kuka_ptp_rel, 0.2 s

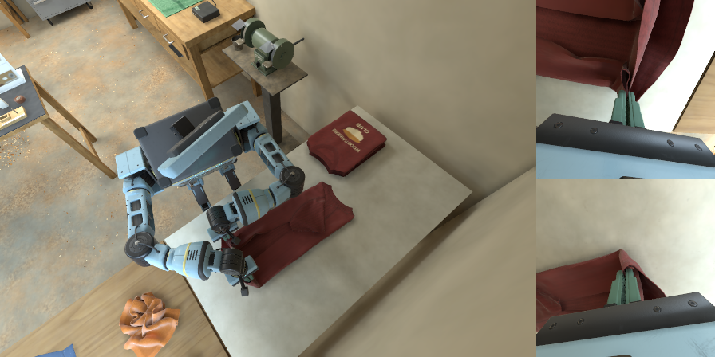R joints 129 12 -95 73 -87 80 -125, 613 -19 126, 16 9 -98, 11 -99 -8, 3. L joints 123 11 -84 103 94 -91 99, 421 -38 130, 0 -8 -100, 11 -99 8, 3. Torso joints 358. Base. Camera 819 49 1215, -45 16 -88, 45 89 -7

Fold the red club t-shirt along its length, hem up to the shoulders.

R: PTP_REL {A1 1.25, A2 -1.99, A3 0.57, A4 -0.36, A5 -0.31, A6 0.34, A7 1.67}
R: GRIP(0.0)
L: PTP_REL {A1 0.56, A2 3.77, A3 1.88, A4 3.76, A5 0.98, A6 -0.20, A7 0.19}
L: GRIP(0.0)
